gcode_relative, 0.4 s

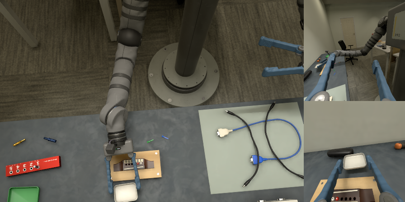R 804 -363 66, 93 10 -36, 10 -99 0, 79. L 442 103 295, -20 -98 -7, -93 21 -29, 124. Camera 815 -258 1001, -33 0 -95, 5 100 -1

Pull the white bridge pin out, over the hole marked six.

T1 G91 G1 X-7.4 Y-0.7 Z20.7 A0.4 B-5.6 C0.0 S68.7
